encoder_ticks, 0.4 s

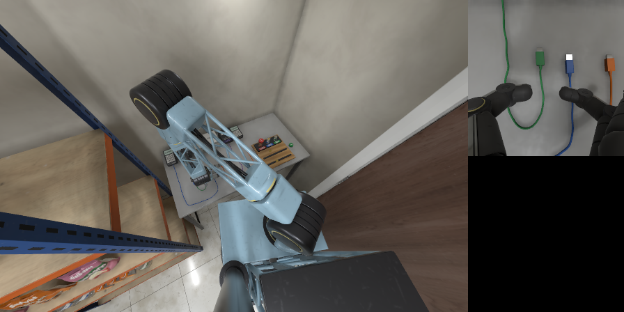R joints -47 58 0 129 31 -33 94, 479 331 846, 45 6 -89, 21 -98 4, 40, tips 0 -33 158, 30 124 157, 0 31 160, -30 126 156. Torso joints 691. Base. Camera 8 194 1827, 52 -8 -85, -14 -99 0
1515,2712,2047,3517,2402,1671,3120,40,0,-33,158,30,124,157,0,31,160,-30,126,156,691,0,0,2048

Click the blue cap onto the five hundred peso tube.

1432,2734,2050,3465,2503,1700,3093,40,0,-33,158,30,124,157,0,31,160,-30,125,157,691,0,0,2048
